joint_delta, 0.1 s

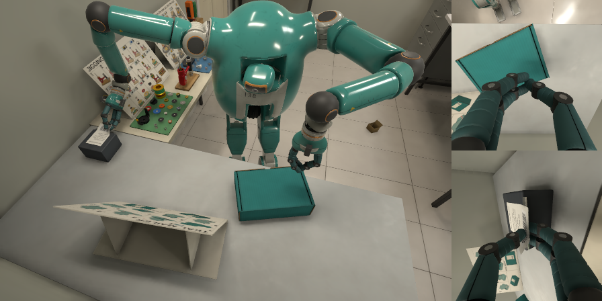R joints 15 113 -112 107 -78 -71 10, 121 -674 865, 79 -29 -54, -51 17 -84, 0, tips 0 -9 146, 12 7 147, -12 5 147. L joints 94 44 -71 92 93 -91 -45, 479 77 984, 0 0 -100, 39 92 0, 0, tips 0 5 144, 12 -4 146, -12 -3 146. Torso joints 480. Base. Camera 894 -148 1580, -64 -1 -77, 4 100 -4

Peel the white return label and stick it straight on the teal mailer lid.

R495528500519487500507500t500511494i500491495m500492496 L505481500488498499506500t500498500i500501500m500501499 B500500500
